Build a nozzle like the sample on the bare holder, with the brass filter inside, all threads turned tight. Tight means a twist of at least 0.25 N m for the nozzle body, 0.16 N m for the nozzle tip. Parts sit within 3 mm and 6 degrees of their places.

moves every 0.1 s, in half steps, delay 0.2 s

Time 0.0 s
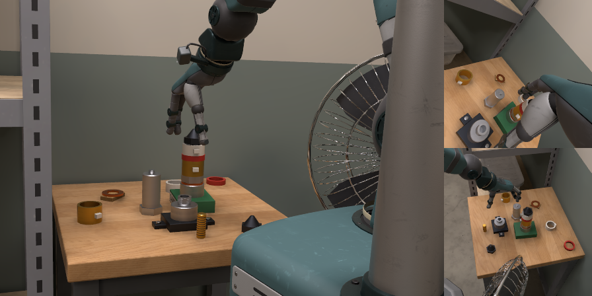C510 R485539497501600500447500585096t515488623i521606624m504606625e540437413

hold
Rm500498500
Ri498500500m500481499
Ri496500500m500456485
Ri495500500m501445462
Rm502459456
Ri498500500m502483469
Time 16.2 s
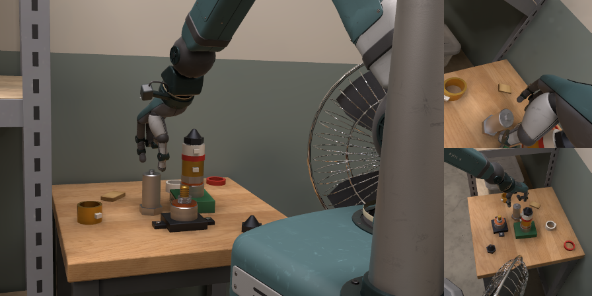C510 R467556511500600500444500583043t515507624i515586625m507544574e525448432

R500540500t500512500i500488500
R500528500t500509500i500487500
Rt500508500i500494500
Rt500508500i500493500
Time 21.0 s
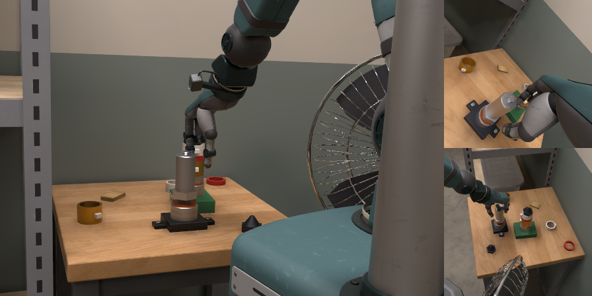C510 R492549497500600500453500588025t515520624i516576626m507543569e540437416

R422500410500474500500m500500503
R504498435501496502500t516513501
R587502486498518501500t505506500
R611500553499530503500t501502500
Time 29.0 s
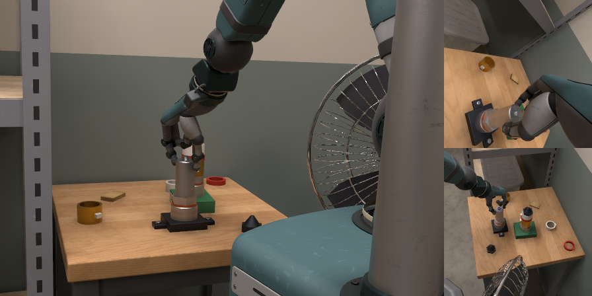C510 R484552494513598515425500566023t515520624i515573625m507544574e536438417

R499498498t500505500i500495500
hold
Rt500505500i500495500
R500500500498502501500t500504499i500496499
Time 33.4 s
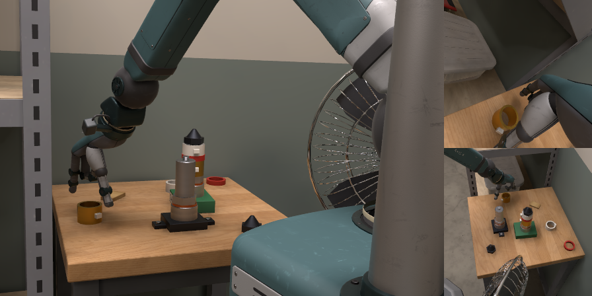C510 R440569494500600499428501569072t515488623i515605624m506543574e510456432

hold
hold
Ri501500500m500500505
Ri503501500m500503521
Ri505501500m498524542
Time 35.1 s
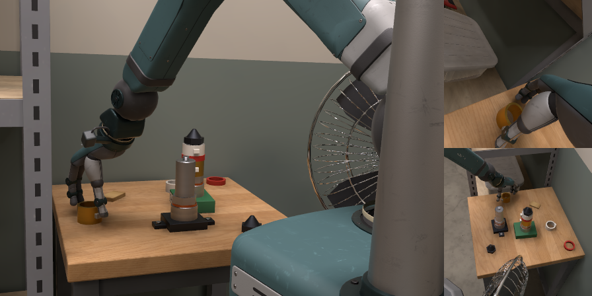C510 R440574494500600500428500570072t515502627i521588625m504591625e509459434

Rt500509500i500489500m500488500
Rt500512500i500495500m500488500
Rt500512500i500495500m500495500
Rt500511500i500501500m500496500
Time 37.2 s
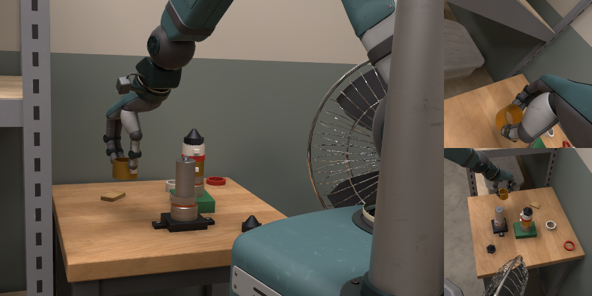C510 R458550494499600500434499575038t516516624i521569625m504569626e526443422

R587464502500514500500
R582492502500514500500
R560512503499512498500
R536520504
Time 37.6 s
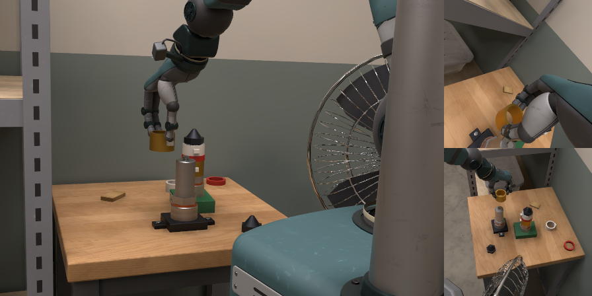C510 R475538494500600500442500581038t516516624i521569625m504569626e538437413

R515516503
hold
hold
R503500501
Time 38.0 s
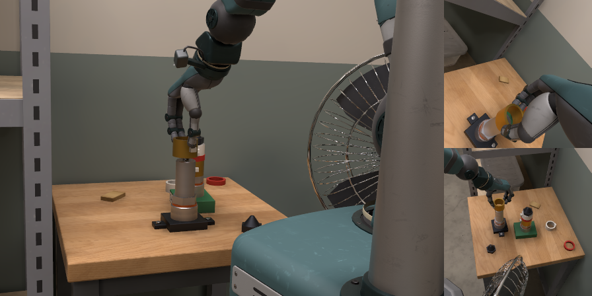C510 R483541494500600500446500584038t516516624i521569625m504569626e540436412

hold
hold
R500508500
R500518500
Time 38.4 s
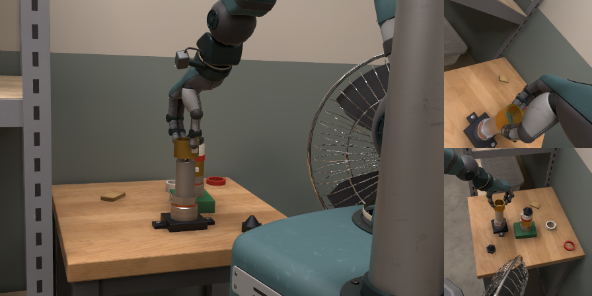C510 R484541494500600500446500584038t516516624i521569625m504569626e540436412

R500526500
R500530500501502502500
R500546500
R500562500500500500500
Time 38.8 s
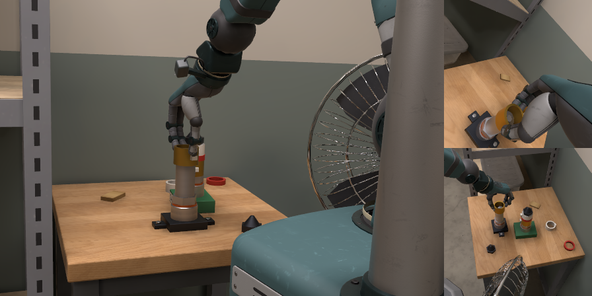C510 R484546494500600500447500585038t516516624i521569625m504569626e538437414

R500562500
R500548500
R500526500
hold
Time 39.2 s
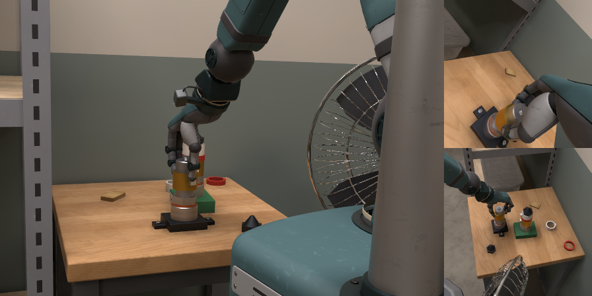C510 R484558494500600500447500585038t516516624i521569625m504569626e534441421

hold
hold
R500498500t500514498i500492498m500494498
Rt500506499i500497499m500497499
Rt500499500i500501500m500501500
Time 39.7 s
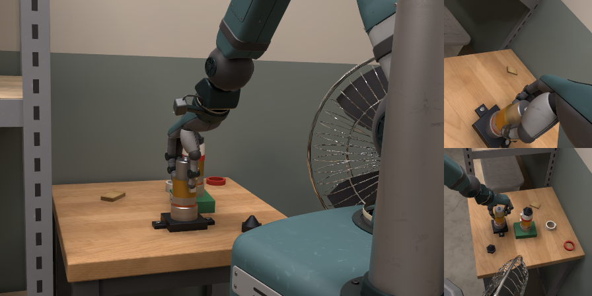C510 R483559494500600500447500585038t516516624i521569625m504569625e534441422

R497498499t500497500i500503500m500503500
R487500493500496500500t500496500i500505500m500505500
R476502488500494500500t500492500i500513500m500513500
R478512493t500495500i500510500m500511500
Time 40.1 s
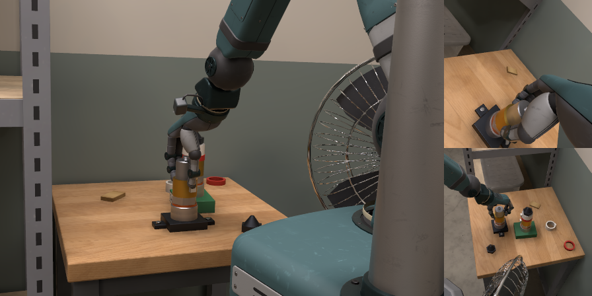C510 R483559494500600500447500585042t516514624i521571625m504571626e534441422

R489520501500498500500t499500500m500507500
R505514504502498499500
R517504502504500500500
R527498509507500501500t500501500
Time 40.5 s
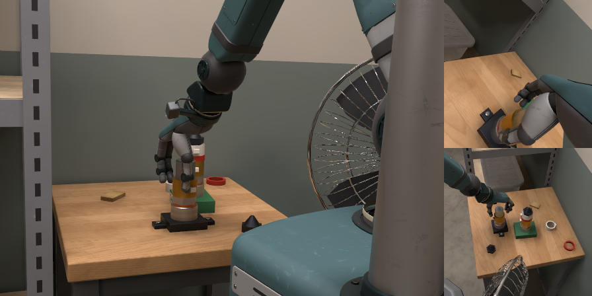C510 R480561493500600500444500583059t515509624i521582625m504583626e531442423

R533498516508500498500t500501500
R530498527508500498500
R523498531508502498500
R515500528
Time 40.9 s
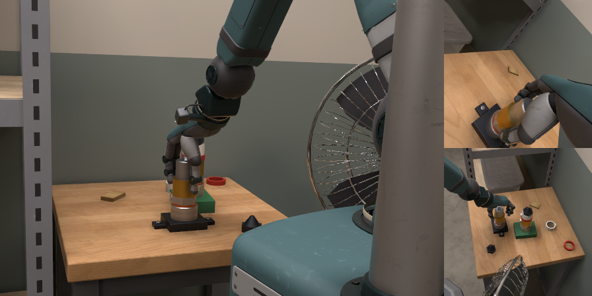C510 R485562496501600505444496583057t515511624i521582625m504583626e533442424

R508500520502502499500
R504500512
hold
hold
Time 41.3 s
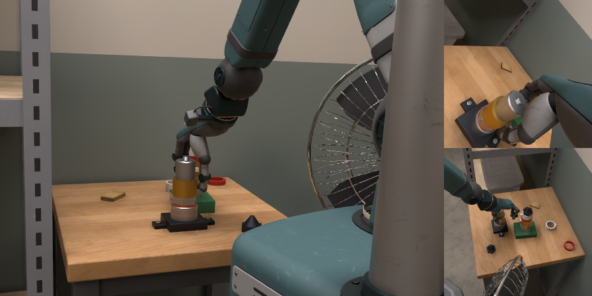C510 R488561501502600508445494583057t515511624i521582625m504583626e534443426

hold
R503480496
R505458493
R506436495498502501500
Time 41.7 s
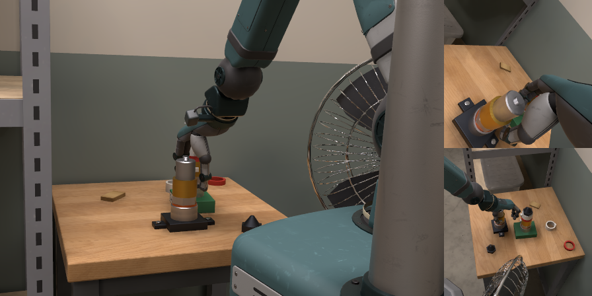C510 R488561501502600508445494583057t515511624i521582625m504583626e534442425

R504426498496504500500
R501446502490510503500
R501474502487514505500
R499494503490510503500
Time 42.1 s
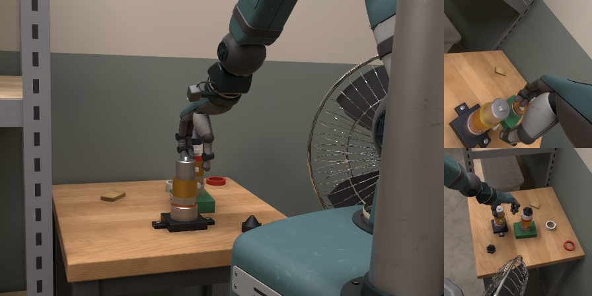C510 R489550500501600507446495584057t515511624i521582625m504583626e538438418

hold
R500500500
hold
hold
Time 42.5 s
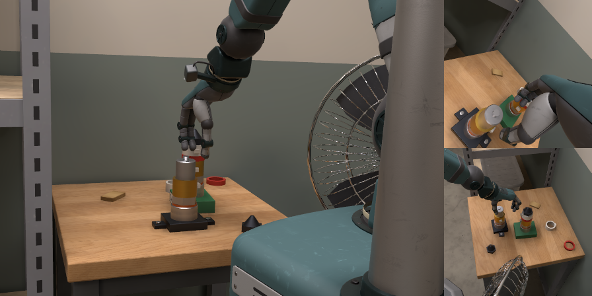C510 R489546500500600500452499588057t515511624i521582625m504583626e539438417

Rt500498501i499504501m500495498
Rt500491501i498511501m500481489
Rt500483500i496515500m501468472
Rt500480498i495516498m502468460
Ri496513497m502481463
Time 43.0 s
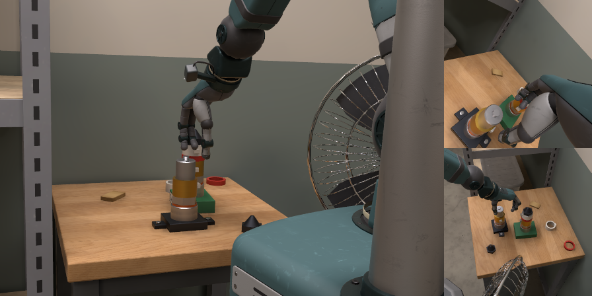C510 R489546500500600500452499588059t515505625i520590627m504569618e539438417

Rm501493478
hold
Ri500501500m500500496
hold
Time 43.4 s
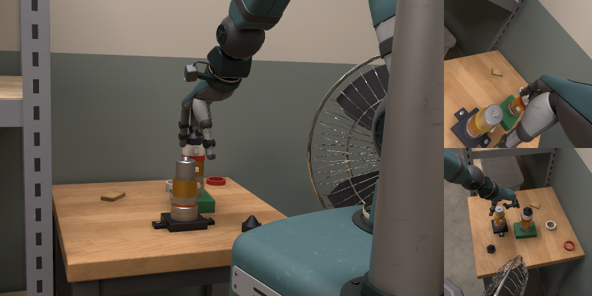C510 R489546500500600500452499588071t515489623i515605624m506543577e539438417

hold
R501474502t500505501i500494502
R502446508t500511501i500488502
R506432533500504500500t500508501i500488501
